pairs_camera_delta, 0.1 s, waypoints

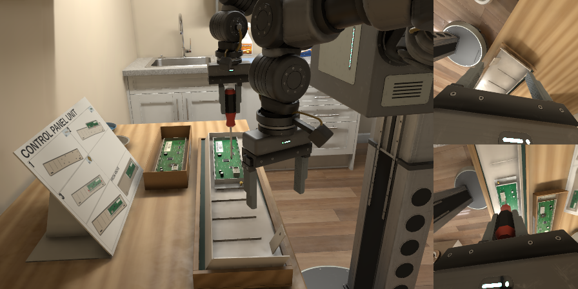R 36 -96 909, 4 92 39, -99 7 -7, 28. L 106 86 605, 5 92 38, -90 20 -38, 91. Base. Camera 516, -3 -92 -38

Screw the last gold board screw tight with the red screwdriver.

R: position x=+6 y=+7 z=-12 rotation rx=-1.3 ry=-24.6 rz=-10.5 grip=-28 | L: position x=-1 y=+0 z=+1 rotation rx=+0.2 ry=+0.3 rz=+0.2
